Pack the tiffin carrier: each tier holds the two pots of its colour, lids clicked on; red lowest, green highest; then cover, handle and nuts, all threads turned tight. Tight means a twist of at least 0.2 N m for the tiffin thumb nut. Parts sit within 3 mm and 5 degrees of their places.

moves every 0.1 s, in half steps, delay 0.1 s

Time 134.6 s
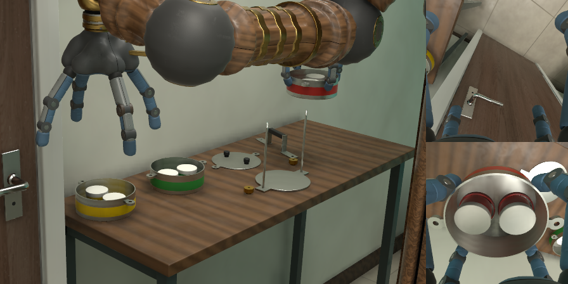C519 R570613732501600501405501468135t500422679i576499679m500577679r421499679e663501741 L452598553500600500556500417195t500610679i610500679m500390679r390500679e494539458

R441498384498540502500e434592555
R446510394498524502500e416594549
R450520406498510500500
R467538435
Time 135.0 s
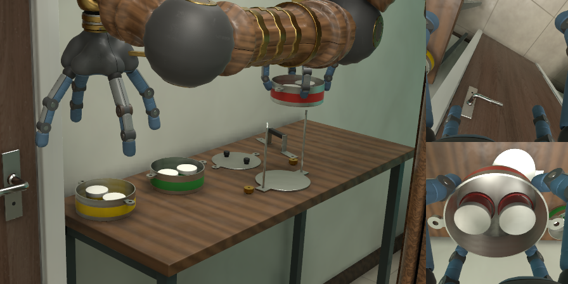C519 R558613710500600501400500492135t500422679i576499679m500577679r421499679e650514749 L452598552500600500556500417195t500610679i610500679m500390679r390500679e494539458

R487556469498500502500
R500554492
R506542500e490528506
R506522502e494512502
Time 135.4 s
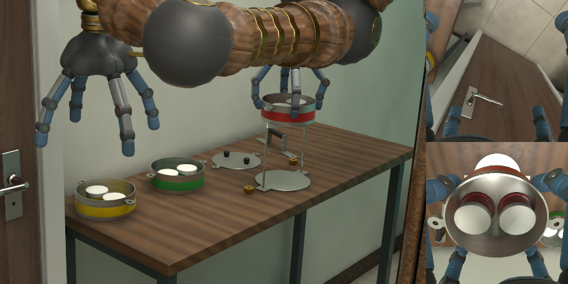C519 R553624701501600500400501493135t500422679i576499679m500577679r421499679e638522752 L452598552500600500556500417195t500610679i610500679m500390679r390500679e494539458

hold
hold
hold
R502498500
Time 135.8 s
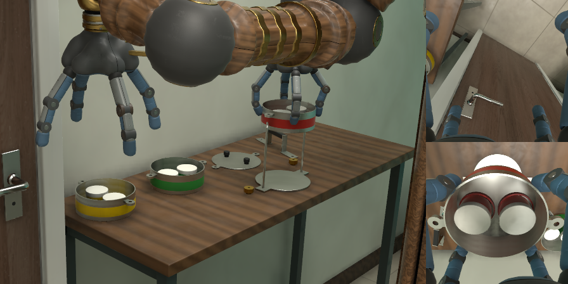C519 R554627701500600500400500493135t500422679i576499679m500577679r421499679e638524753 L452598552500600500556500417195t500610679i610500679m500390679r390500679e494539458

R502502500
R502504498
R502506498
R502506498
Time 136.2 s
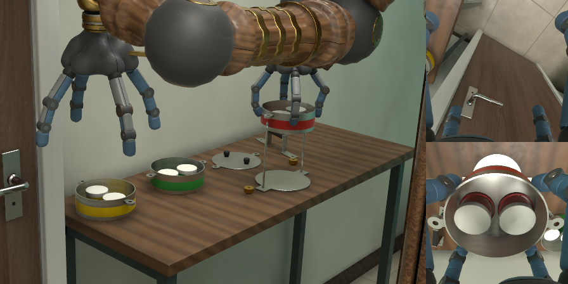C519 R553628701500600500400500493135t500422679i576499679m500577679r421499679e638525753 L452598552500600500556500417195t500610679i610500679m500390679r390500679e494539458

R502506498
R502506498i446500485m499447487
R502506500
R504506500
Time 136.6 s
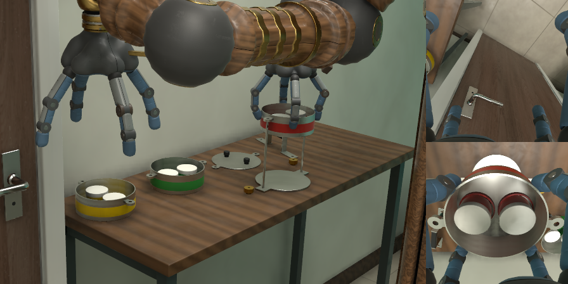C519 R553630701500600500400500493135t500422679i576499679m500577679r421499679e637526753 L452598552500600500556500417195t500610679i610500679m500390679r390500679e494539458

R504506500
R502506500
R502504500
hold
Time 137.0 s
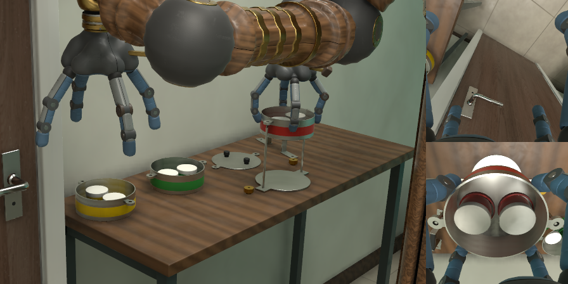C519 R553633701500600500400500493135t500422679i576499679m500577679r421499679e636528754 L452598552500600500556500417195t500610679i610500679m500390679r390500679e494539458

hold
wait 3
R504496502
hold
hold
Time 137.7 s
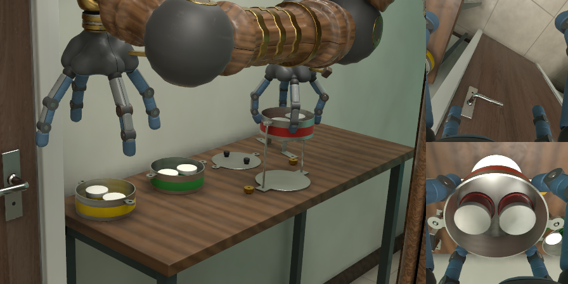C519 R553633701500600500400500493135t500422679i576499679m500577679r421499679e636528754 L452598552500600500556500417195t500610679i610500679m500390679r390500679e494539458

Ri446499485
hold
R502504500
R502520500
R504538500e486524503
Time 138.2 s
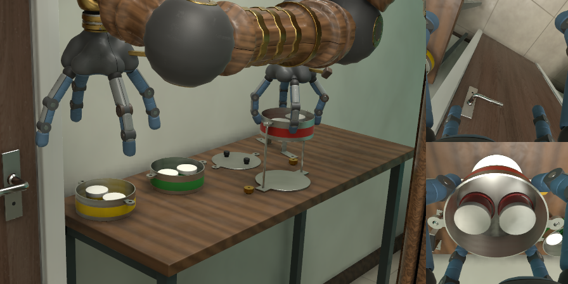C519 R553634701500600500400500493135t500422679i576499679m500577679r421499679e636528754 L452598552500600500556500417195t500610679i610500679m500390679r390500679e494539458

R504552500e486534505
R502560500e482540505
R504562500
R504562498
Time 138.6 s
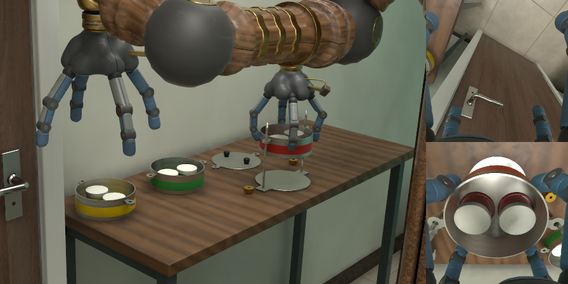C519 R553647701500600500400500493135t500422679i576499679m500577679r421499679e634536755 L452598552500600500556500417195t500610679i610500679m500390679r390500679e494539458

R504562498
R504558500
R502550500e484534501
R502540500
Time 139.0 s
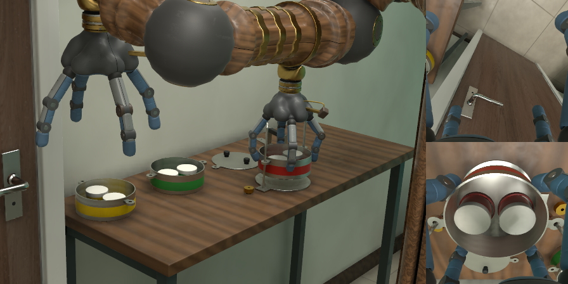C519 R553661701500600500400500493135t500422679i576499679m500577679r421499679e632547755 L452598552500600500556500417195t500610679i610500679m500390679r390500679e494539458

R502524500
R504512500t500519498i468499495m499469496r533499496
Rt500502500i497500500m500497500r503500500
R504500500t500499500i501500500m500501500r499500500
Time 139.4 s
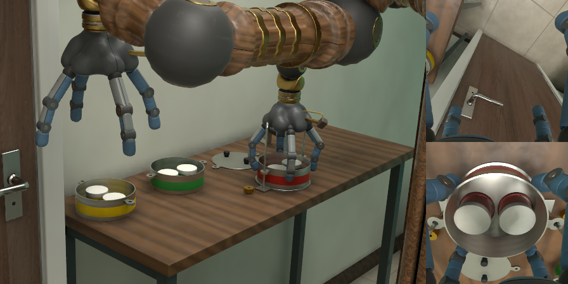C519 R553666701500600500400500493136t500422679i576499679m500577679r421499679e630551755 L452598552500600500556500417195t500610679i610500679m500390679r390500679e494540458

Rt500499500i501500500m500501500r499500500
Rt500499500i501500500m500501500r499500500
Rt500498500i502500500m500502500r498500500
Rt500494500i508500500m500507500r494501500
Rt500494500i509501500
Rt500496500i506501500m500504500r497501500
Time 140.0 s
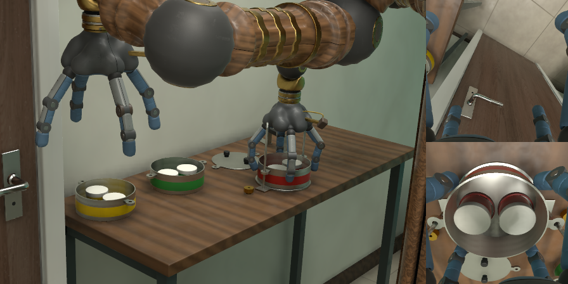C519 R553666701500600500400500493148t500416679i583499679m500583679r415499678e630551755 L452598552500600500556500417195t500610679i610500679m500390679r390500679e494540458

Rt500499500i501501500
Rr501500500
hold
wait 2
R502486500
